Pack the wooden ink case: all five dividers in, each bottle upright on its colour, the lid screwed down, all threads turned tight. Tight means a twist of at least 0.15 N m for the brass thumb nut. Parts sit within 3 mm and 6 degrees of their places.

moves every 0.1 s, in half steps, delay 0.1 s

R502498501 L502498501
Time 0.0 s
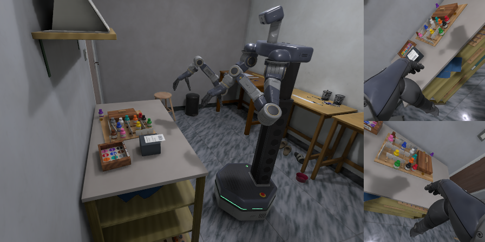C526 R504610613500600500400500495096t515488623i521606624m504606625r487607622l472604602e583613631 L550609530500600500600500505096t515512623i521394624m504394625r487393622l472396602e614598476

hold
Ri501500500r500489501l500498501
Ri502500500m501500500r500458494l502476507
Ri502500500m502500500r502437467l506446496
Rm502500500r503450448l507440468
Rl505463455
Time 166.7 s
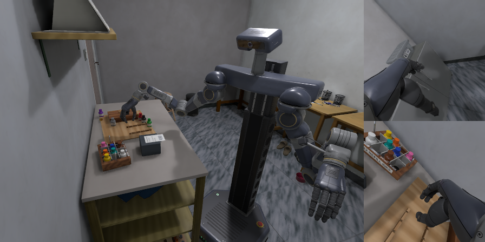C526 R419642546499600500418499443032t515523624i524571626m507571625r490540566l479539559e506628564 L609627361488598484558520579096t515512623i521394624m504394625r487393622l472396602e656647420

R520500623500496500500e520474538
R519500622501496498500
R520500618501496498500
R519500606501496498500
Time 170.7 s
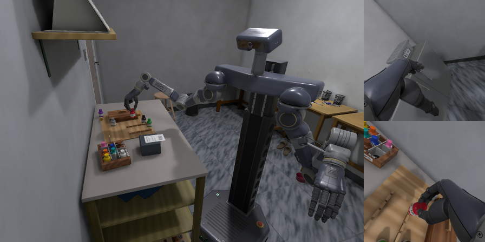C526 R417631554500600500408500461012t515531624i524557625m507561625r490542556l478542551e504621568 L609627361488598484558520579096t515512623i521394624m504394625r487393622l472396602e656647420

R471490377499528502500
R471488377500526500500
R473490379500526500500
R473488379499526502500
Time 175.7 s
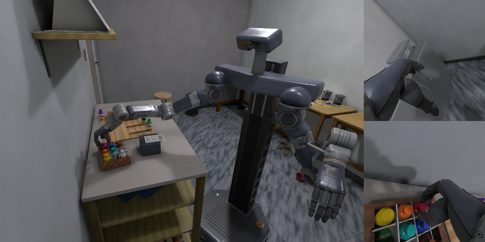C526 R397649475499600501402499520023t515527625i524566626m507566626r490540559l478540553e481617522 L609627361488598484558520579096t515512623i521394624m504394625r487393622l472396602e656647421

R517448544500490500500r500500503e502494547
R525458575500484500500t500495500i500505500m500504500r500500502l500500502e512506571
R532472597500478500500r500500502e527524585
R539486611498474499500r500500502l500500502e542534592
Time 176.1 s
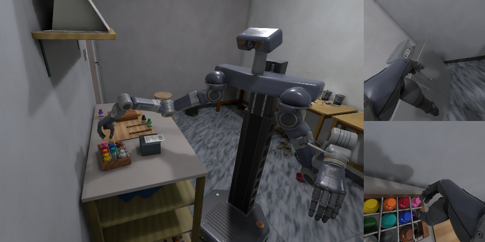C526 R403640493498600501400498506031t515523625i524570626m507570626r490540563l478539557e484619536 L610627361488598484558520579096t515512623i521394624m504394625r487393622l472396602e656647421

R542494619498472499500t500499500r500500502l500500502e552534590
R544500623498472499500r500500502e560532584
R544504623501472498500r500500502l500500502
R544506623501470498500
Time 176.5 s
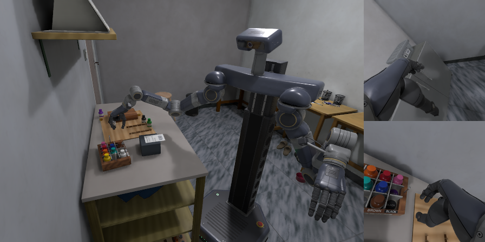C526 R411640516499600500401499488032t515523625i524571626m507570626r490540566l478539559e496626555 L610627361488598484558520579096t515512623i521394624m504394625r487393622l472396602e656647420

R544504623500470497500l501500501
R543504625500472500500
R543504625500472500500e553502549
R544506623501470498500e546492545
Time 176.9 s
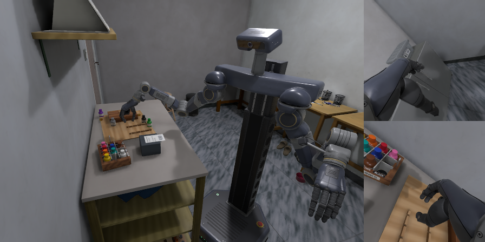C526 R420641543499600500406499466032t515523625i524571626m507570626r490540566l479539560e509630566 L609627361488598484558520579096t515512623i521394624m504394625r487393622l472396602e656647420

R543504625501470498500e533494529
R541504618500472500500e517498514
R539504608500476500500e505496507
R534504593501478498500e502486513
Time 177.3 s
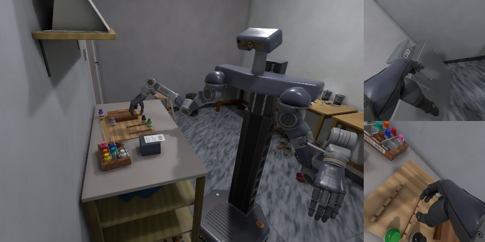C526 R429642569499600499415499448032t515523625i524571626m507570626r490540566l479539560e514629570 L609627361488598484559520579096t515512623i521394624m504394625r487393622l472396602e656647420

R530506579501480498500
R523510559503486500500
R514516539503492500500
R509516521500496500500
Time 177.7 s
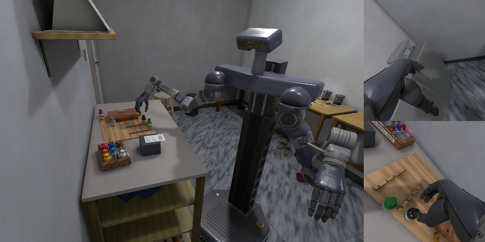C526 R433645582500600500421500439032t515523625i524571626m507570626r490540566l479539560e515625574 L609627361488598484558520579096t515512623i521394624m504394625r487393622l472396602e656647420

R505506507500498500500
hold
R501498498
hold
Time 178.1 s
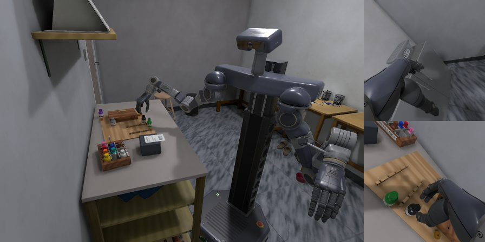C526 R433646583500600500422500438032t515523625i524571626m507570626r490540566l479539560e515625574 L609627361488598484558520579096t515512623i521394624m504394625r487393622l472396602e656647420

hold
hold
R501500498
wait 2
R503500500
R503506500
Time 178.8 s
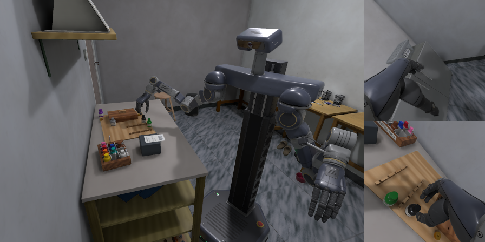C526 R433646583500600500422500438032t515523625i524571626m507570626r490540566l479539560e515626574 L609627361488598484558520579096t515512623i521394624m504394625r487393622l472396602e656647420

R504514501t500502500i500498500m500499500
R504524501
R503530500t500505500i500494500m500495500
R501526498t500505500i500493500m500494500
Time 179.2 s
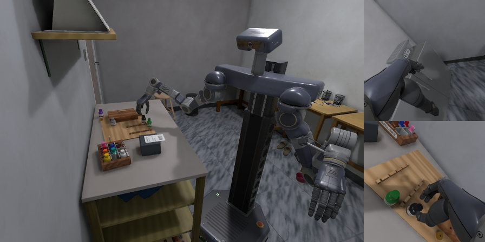C526 R434650583500600500422500438029t515525625i524569626m507569626r490540566l479539560e516628572 L609627361488598484558520579096t515512623i521394624m504394625r487393622l472396602e656647420

R500516500t500505500i500493500m500494500
Rt500505500i500493500m500494500
R503500500t500504500i500493500m500494500
Rt499500500i500493500m500499500
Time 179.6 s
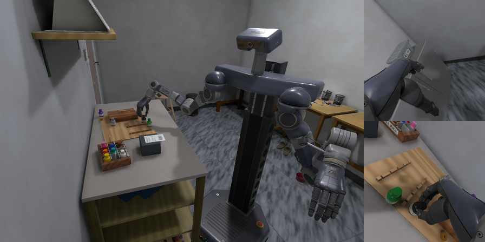C526 R433654583500600500422500438016t515530625i524561626m507562626r490540566l479539560e516629572 L609627361488598484558520579096t515512623i521394624m504394625r487393622l472396602e656647420

Rt500506498i499496498m499497498
Rt501514496i498495497m499494497r500500497l500500498
Rt502517495i498495497m499493497
Rr500500497l500500497
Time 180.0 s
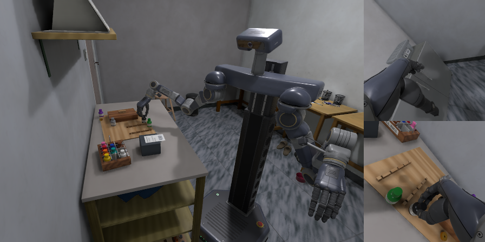C526 R434654583500600500422500438013t515531624i524558626m506561625r490540565l479540559e517629572 L609627361488598484558520579096t515512623i521394624m504394625r487393622l472396602e656647420

Ri499493497m500493497r500500497
R503494500r500500497l501500498
R501482498r500500497l501501498
R499466492
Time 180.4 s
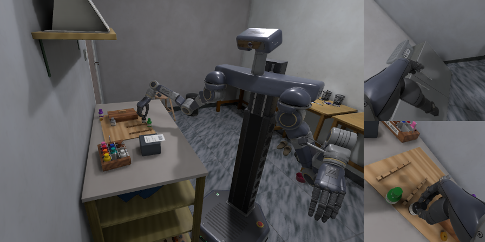C526 R434653583500600500422500438013t515532624i524558625m506561625r490540561l479540556e516628572 L609627361488598484558520579096t515512623i521394624m504394625r487393622l472396602e656647420

R494462471i498493498r500500497l500500498
R488468447
R483476425r500501498l500500498
R478480407
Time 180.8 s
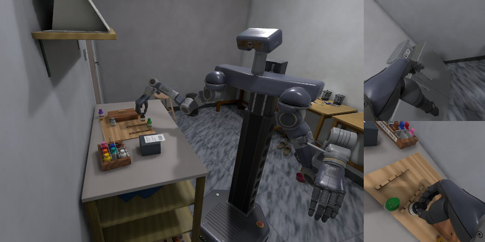C526 R432646575500600500421500438013t515531624i524558625m506561625r491540558l479540553e514629570 L609627361488598484558520579096t515512623i521394624m504394625r487393622l472396602e656647420

R474480393
R472480386r499501499l500501499
R472478383
R472478380
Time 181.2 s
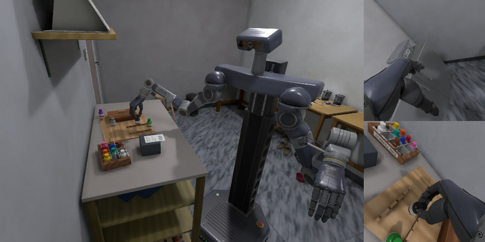C526 R426642551500600500422500438013t515531624i524558625m506561625r490541557l479541552e507631563 L609627361488598484558520579096t515512623i521394624m504394625r487393622l472396602e656647420

R472478380r500501499l500501499
R472478380
R472478380e456482465
R472478383e455476464
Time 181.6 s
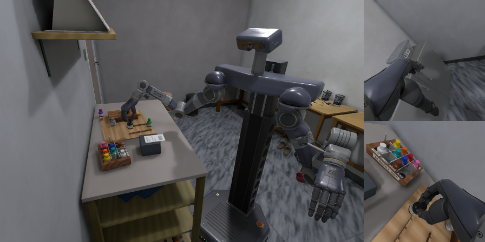C526 R419638524500600500422500438013t515531624i524558625m506561625r490542556l478542551e498629555 L609627361488598484559520579096t515512623i521394624m504394625r487393622l472396602e656647420

R475480391t502516495r500501500
R476484402t501515496i499493498
R481494418
R485508434
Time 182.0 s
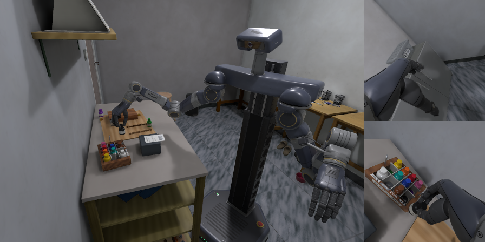C526 R413634501500600500422500438013t515532624i524559626m506561625r490543556l478542551e490624546 L609627361488598484558520579096t515512623i521394624m504394625r487393622l472396602e656647421

R493524462
R498532487
R500522500
hold
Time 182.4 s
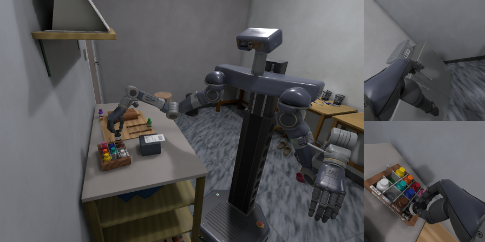C526 R412640494500600500421500438013t515532624i524558626m506561625r490543556l478542551e490626543 L609627361488598484558520579096t515512623i521394624m504394625r487393622l472396602e656647421

hold
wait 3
R503496503
hold
hold
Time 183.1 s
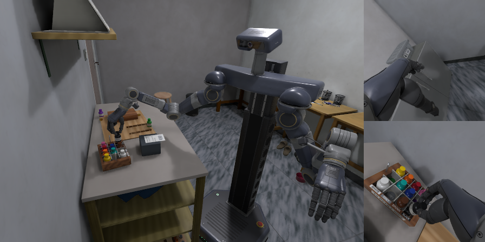C526 R412640494500600500422500438013t515532624i524558626m506561625r490543556l478542551e490626543 L609627361488598484558520579096t515512623i521394624m504394625r487393622l472396602e656647421

hold
R501506498
R501512498
R501516498
R500518500
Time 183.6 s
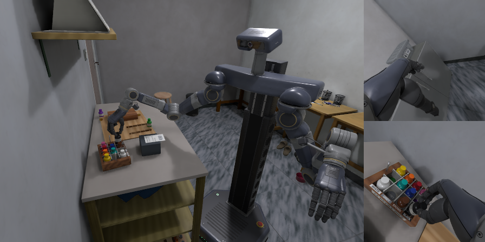C526 R412642494500600500422500438013t515532624i524558626m506561625r490543556l478542551e491628542 L609627361488598484558520579096t515512623i521394624m504394625r487393622l472396602e656647421

R502526501
R502530501
R502532501e510512504
R502530501
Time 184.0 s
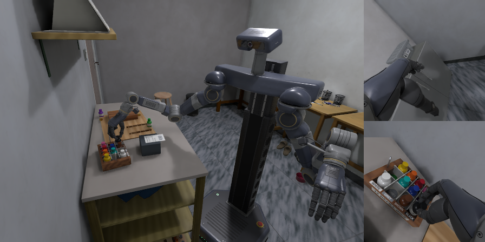C526 R411649494500600500422500438013t515532624i524558626m506561625r490543556l478542551e493630542 L609627361488598484558520579096t515512623i521394624m504394625r487393622l472396602e656647421

R502522501
R502514501
R502506501
hold
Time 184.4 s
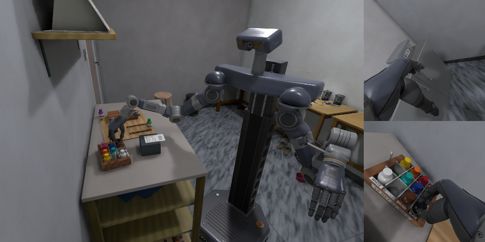C526 R411652494500600500422500438013t515532624i524558626m506561625r490543556l478542551e494632542 L609627361488598484558520579096t515512623i521394624m504394625r487393622l472396602e656647420

hold
Rt501507498i499496499m500496499
R503498500t500499500i500499500m500499500
Rt500498500i500501500m500501500
R502498501t500498500i500503500m500503500
Rt500497500i500504500m500504500
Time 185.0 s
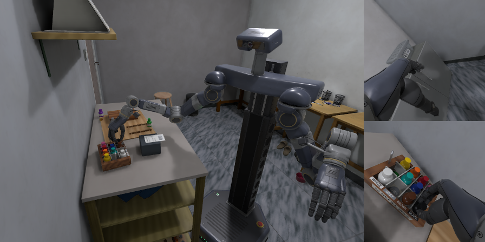C526 R412652494500600500422500438016t515529625i524559626m506562626r490543556l478542551e494632542 L609627361488598484558520579096t515512623i521394624m504394625r487393622l472396602e656647420

Rt500497500i500507500m500505500r500499502l500499501
Rt500499500m500502500r500498504l501498505
R502484501502498501500i500503500r500499503l500499503
R503464503r500499506l501498503
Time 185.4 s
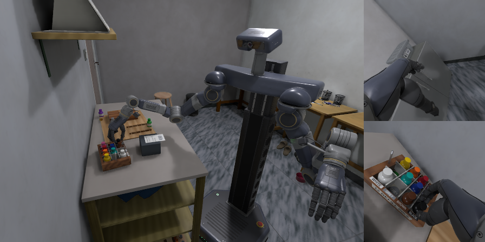C526 R412652494500600500422500438024t515527625i524566626m506566626r490541559l478540554e494631542 L609627361488598484558520579096t515512623i521394624m504394625r487393622l472396602e656647420

R511456518500492500500l501498503
R523462544498480499500r500499505
R533474571500468500500t500496500i500504500m500505500r500500502l500500502
R542488589500460500500r500500502l500500502
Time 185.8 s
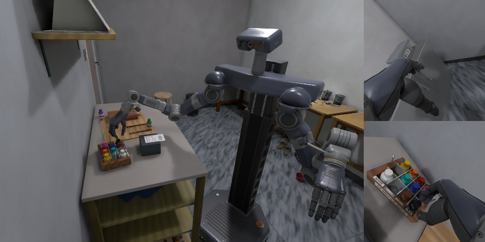C526 R414644500499600500429500430024t515527625i524567626m506566626r490540565l479538557e494629547 L609627361488598484559520579096t515512623i521394624m504394625r487393622l472396602e656647420

R548498603498452499500e525494551
R552500611498448499500l500500501e524486552
R554498615500446500500l500501501e519480548
R555498617501446498500e514474544
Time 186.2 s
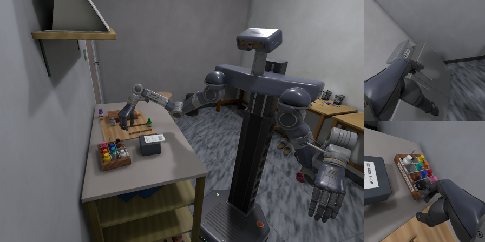C526 R425643523499600500458499409032t515524625i524570626m506571626r490540566l479538559e500627558 L609627361488598484559520579096t515512623i521394624m504394625r487393622l472396602e656647421

R555498617500446497500e510468543
R555498614500446497500e509460545
R552500608501448498500e511450549
R547500602501452498500e512438550
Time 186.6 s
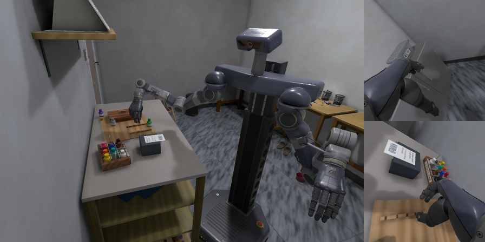C526 R436643548500600499498499400032t515523625i524570626m506571626r490540566l479539560e502619568 L609627361488598484559520579096t515512623i521394624m504394625r487393622l472396602e657647420

R542500589501460498500e516430551
R536500574501466498500e518428547
R528506556500474500500e512444532
R518514537500484500500e507472514
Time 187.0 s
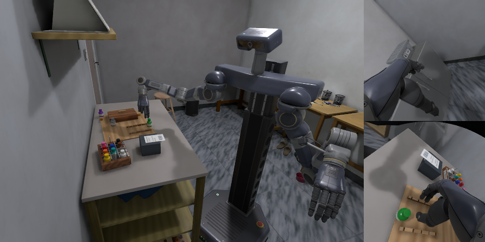C526 R444643566500600500526500404032t515523625i524570626m506571626r490540566l479539560e505605578 L609627361488598484558520579096t515512623i521394624m504394625r487393622l472396602e656647420

R510514519500492500500e502490504
hold
hold
hold
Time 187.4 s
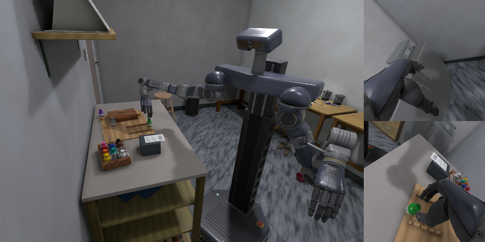C526 R445646570500600499532499405032t515523625i524570626m506571626r490540566l479539560e506604578 L609627361488598484559520579096t515512623i521394624m504394625r487393622l472396602e656647420

hold
hold
R503500497
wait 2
R502500501
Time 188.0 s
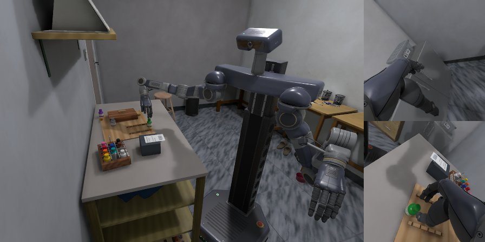C526 R446646569500600499532499405032t515523625i524570626m506571626r490540566l479539560e506604578 L609627361488598484559520579096t515512623i521394624m504394625r487393622l472396602e656647420

R503506500502500501500
R506514500t500502500i500498500m500499500
R504524501m500498500
R502530501t500505500i500494500m500495500
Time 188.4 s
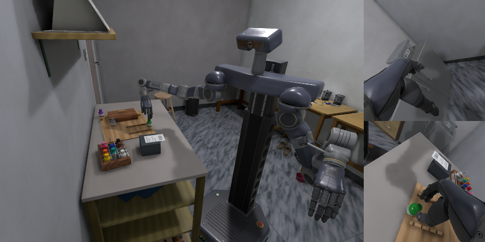C526 R446649569500600500532500405030t515525625i524569626m506570626r490540566l479539560e506606578 L609627361488598484558520579096t515512623i521394624m504394625r487393622l472396602e656647420

R503526500t500506500i500493500m500494500
R503516500i500493500m500494500
R503506500t500505500i500493500m500494500
Rt500505500i500493500m500494500
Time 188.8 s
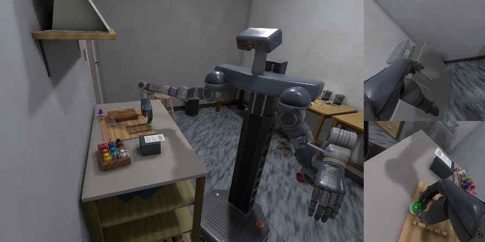C526 R446654569500600500532500405016t515530625i524561626m506563626r490540566l479539560e507608578 L609627361488598484558520579096t515512623i521394624m504394625r487393622l472396602e656647420

Rt500500499m500499499
Rt501508497i499495498m500497498r500500499l500500499
Rt502517495i498493497m500494497r500500497l500500497
Rt502520494i498493497m500492497l501500497
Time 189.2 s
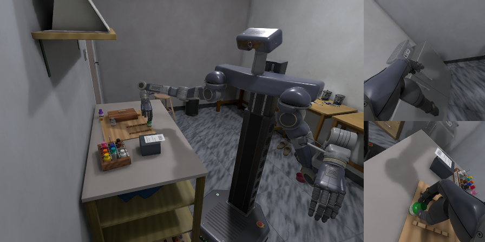C526 R446654569500600500532500405013t515531624i524558626m506561625r490540565l478539558e507608578 L609627361488598484558520579096t515512623i521394624m504394625r487393622l472396602e656647420

Rt502515496m500494498r500500497
Rt502513496i498493497m500493497r500500497l501501498
R502496501t502514496l501500498
R501482498r500500497l500500498
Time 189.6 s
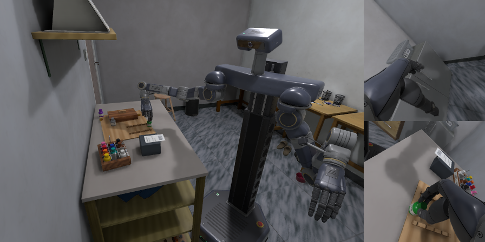C526 R446653569500600500531500405013t515532624i524559626m507561625r490540561l479540555e507608578 L609627361488598484558520579096t515512623i521394624m504394625r487393622l472396602e656647420

R499466492i498492497m499493497l500500498
R495460475500504500500t502515495r500500497l500500498
R489460451500510500500t502516495m499492497l500501498
R482464429500514500500t502518494i498491497r499501498l500501498e495502496
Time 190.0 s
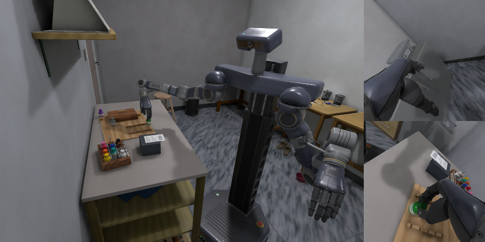C526 R444646564500600500528500404013t515532624i524559626m506561625r491540558l479540553e506607578 L609627361488598484558520579096t515512623i521394624m504394625r487393622l472396602e656647420

R477468414500516500500t502519493i498490496m500491496e491504492
R473466400500518500500l500501499e485508484
R471464390500520500500r500501499e477508478
R471462387499522502500e473502476
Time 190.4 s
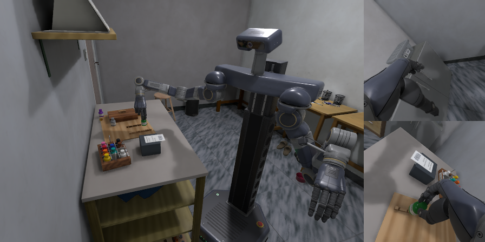C526 R438639542500600501515501401012t515533624i524559625m506561625r490541557l478541551e502608574 L609627361488598484559520579096t515512623i521394624m504394625r487393622l472396602e656647420

R469462386499522502500e470498474
R471462384499522502500r500501499e464494469
R471466384500522500500e461490463
R469476383500522500500e460492457
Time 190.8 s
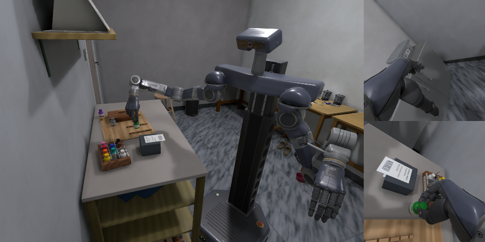C526 R431631517500600501499501400012t515533624i524559625m506561625r490542556l478542551e495606567 L609627361488598484558520579096t515512623i521394624m504394625r487393622l472396602e656647420

R469484383499522502500e460492455
R467490382499524502500e460490449
R467492382499524502500e459488443
R469494380499522502500e460486436
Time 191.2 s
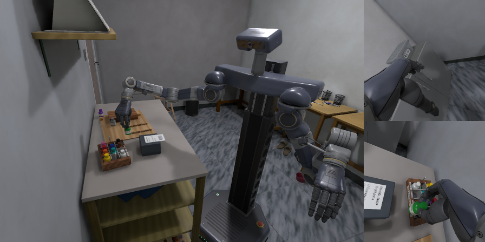C526 R424629490500600501482501402012t515533624i524559625m506561625r490542556l478542551e485604556 L609627361488598484558520579096t515512623i521394624m504394625r487393622l472396602e656647420

R471494384499522502500e461484432
R471498393499522502500e467486431
R474506408502518501500e474488435
R483528437502512501500e485502453
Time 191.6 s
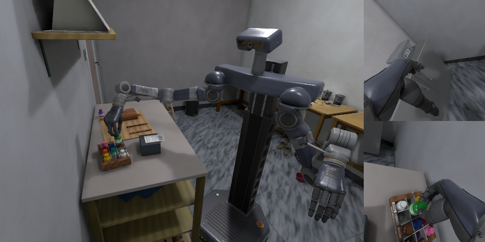C526 R418629466501600501467501406012t515533624i524559625m506561625r490542556l478542551e478600541 L609627361488598484558520579096t515512623i521394624m504394625r487393622l472396602e656648420

R490546465499508502500e497518476
R496550489
R500542500
R500524503
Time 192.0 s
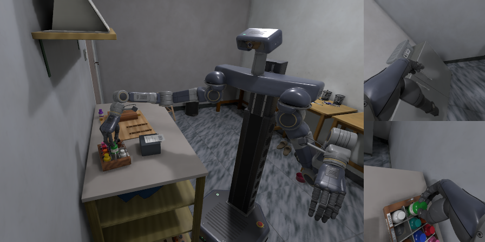C526 R416639462500600500464500407012t515533624i524559625m506561625r490542556l478542551e478605538 L609627361488598484558520579096t515512623i521394624m504394625r487393622l472396602e657648420

hold
hold
hold
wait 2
R502496504
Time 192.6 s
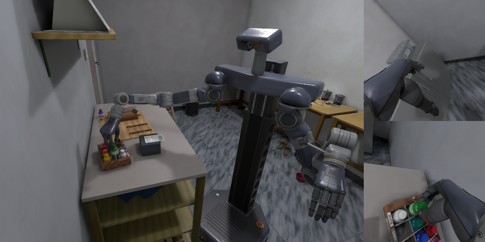C526 R416640462500600500464500407012t515533624i524559625m506561625r490542556l478542551e479605538 L609627361488598484558520579096t515512623i521394624m504394625r487393622l472396602e657648420

hold
hold
hold
R501504498500502503500t501518494r500501500
R503510497499502504500
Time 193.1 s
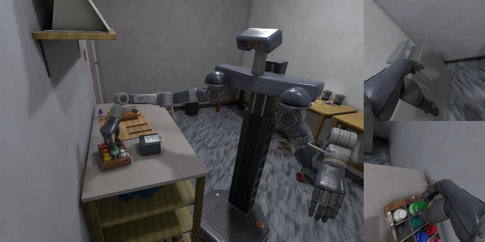C526 R416640462500600500464500407012t515533624i524559625m506561625r490542556l478542551e479606538 L609627361488598484558520579096t515512623i521394624m504394625r487393622l472396602e657648420

R503516497
R502520501
R502526501
R502530501
